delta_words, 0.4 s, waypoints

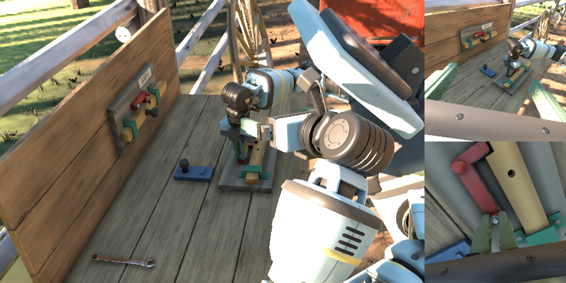R 22 760 1082, 0 100 0, 87 0 -49, 12. L 81 375 634, -38 29 88, 93 12 36, 110. Base. Camera 812, -5 54 84, 100 9 0

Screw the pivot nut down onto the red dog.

R up 1 away 1 tipaway 0 open 15 L right 0 B500500500
